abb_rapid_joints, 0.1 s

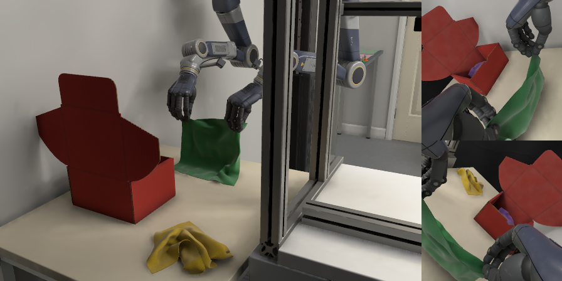R joints 12 -23 -5 120 14 -57 -23, 370 -181 158, 10 2 -99, 97 21 10, 0, tips 16 42 123, 21 56 125, 4 56 124, -13 53 122, -28 55 110. L joints -15 -9 -11 110 11 -60 -11, 371 0 155, 3 -13 -99, -81 58 -10, 0, tips 15 -43 122, 20 -56 125, 4 -57 124, -13 -54 122, -28 -56 109. Torso joints 742. Base. Camera 1452 559 549, -81 -49 -34, -51 86 -3
T_ROB_R: MoveAbsJ [11.9,-22.7,-5.0,120.1,13.7,-57.2,-23.2], vmax, fine, tool0;
T_ROB_R: g_MoveTo 0.0;
T_ROB_R: Set_thumb [16.0,42.2,122.6];
T_ROB_R: Set_index [21.2,56.2,124.5];
T_ROB_R: Set_middle [4.1,55.6,124.1];
T_ROB_R: Set_ring [-12.6,52.8,121.6];
T_ROB_R: Set_little [-28.0,54.9,109.6];
T_ROB_L: MoveAbsJ [-15.1,-8.7,-10.7,109.8,11.4,-59.9,-11.3], vmax, fine, tool0;
T_ROB_L: g_MoveTo 0.0;
T_ROB_L: Set_thumb [15.4,-42.8,121.9];
T_ROB_L: Set_index [20.3,-56.5,124.6];
T_ROB_L: Set_middle [4.2,-57.2,124.5];
T_ROB_L: Set_ring [-12.7,-53.7,121.6];
T_ROB_L: Set_little [-27.7,-55.6,109.5];
Set_torso [741.9];
Set_base [0.0,0.0,0.0];

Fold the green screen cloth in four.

T_ROB_R: MoveAbsJ [11.5,-17.3,-7.2,120.4,11.2,-62.4,-19.4], vmax, fine, tool0;
T_ROB_R: Set_thumb [16.1,45.0,121.7];
T_ROB_R: Set_index [21.0,53.6,123.6];
T_ROB_R: Set_middle [4.1,55.5,124.1];
T_ROB_R: Set_little [-27.9,55.6,109.7];
T_ROB_L: MoveAbsJ [-13.3,-3.4,-7.6,109.1,18.4,-66.7,-19.5], vmax, fine, tool0;
T_ROB_L: Set_thumb [15.8,-44.3,121.4];
T_ROB_L: Set_index [20.3,-54.8,124.0];
T_ROB_L: Set_middle [4.2,-57.5,124.5];
T_ROB_L: Set_ring [-12.7,-54.6,121.7];
T_ROB_L: Set_little [-27.6,-56.5,109.5];
Set_base [-0.2,0.0,0.0];
